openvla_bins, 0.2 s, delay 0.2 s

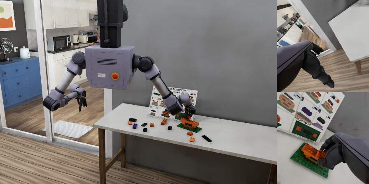R 418 209 2131, -3 95 30, 64 -22 74, 25, tips 15 27 124, 22 67 125, 5 67 125, -12 42 56, -28 40 51. L -474 134 2153, -2 95 30, -18 29 -94, 96, tips 15 12 123, 26 -105 124, 5 -106 125, -16 -106 122, -40 -102 103. Base. Camera 929, 2 -95 -30

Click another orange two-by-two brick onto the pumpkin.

130 129 129 128 128 128 28 128 128 128 128 128 128 128 128 128 128 128 128 128 128 128 128 128 128 128 128 128 255 128 128 128 128 128 128 128 128 128 128 128 128 128 128 128 128 128 128
